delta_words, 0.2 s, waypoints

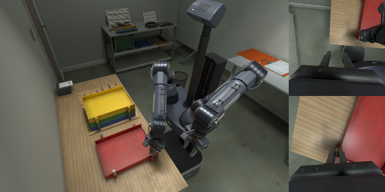R 51 886 515, -11 99 -13, -78 0 63, 13. L 215 696 421, -12 99 -6, -44 0 90, 40. Base. Camera 977, 0 65 76, 100 0 0

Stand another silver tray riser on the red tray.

R left 1 away 1 close 13 L right 0 tipaway 0 B500500500
